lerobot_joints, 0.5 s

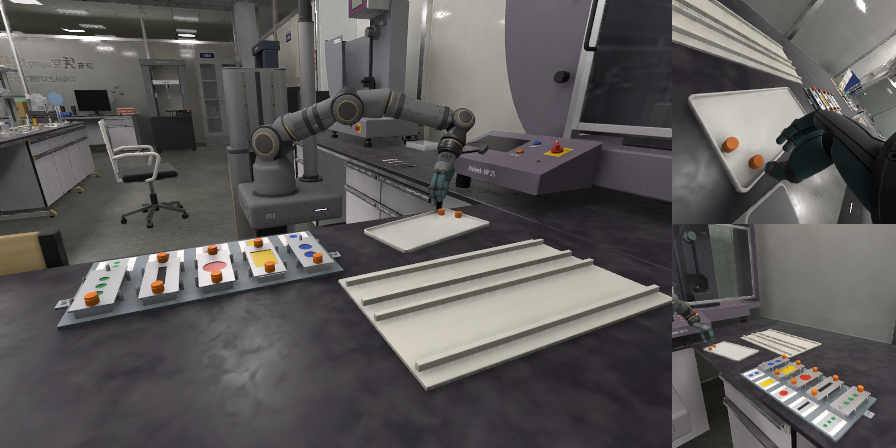R joints -51 59 19 47 130 -100 -53, 413 373 857, 4 -7 -100, 50 -86 8, 27, tips 12 20 104, 18 59 105, 3 59 105. Torso joints 459. Base. Camera 1146 -219 1112, -87 34 -35, 37 93 -1
{"j1.pos": -50.7, "j2.pos": 59.4, "j3.pos": 19.1, "j4.pos": 47.5, "j5.pos": 129.9, "j6.pos": -100.1, "j7.pos": -53.3, "grip.pos": 33, "thumb_x.pos": 12.3, "thumb_y.pos": 19.7, "thumb_z.pos": 104.3, "index_x.pos": 17.6, "index_y.pos": 59.3, "index_z.pos": 105.4, "middle_x.pos": 2.9, "middle_y.pos": 58.5, "middle_z.pos": 105.3, "t1.pos": 458.8, "forward.pos": 0.0, "left.pos": 0.0, "turn_left.pos": 0.0}

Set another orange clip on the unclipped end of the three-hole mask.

{"j1.pos": -51.7, "j2.pos": 62.2, "j3.pos": 19.2, "j4.pos": 45.4, "j5.pos": 129.6, "j6.pos": -99.7, "j7.pos": -52.6, "grip.pos": 33, "thumb_x.pos": 12.4, "thumb_y.pos": 19.8, "thumb_z.pos": 104.3, "index_x.pos": 17.6, "index_y.pos": 59.3, "index_z.pos": 105.4, "middle_x.pos": 2.9, "middle_y.pos": 58.6, "middle_z.pos": 105.3, "t1.pos": 458.9, "forward.pos": 0.0, "left.pos": -0.1, "turn_left.pos": 0.0}
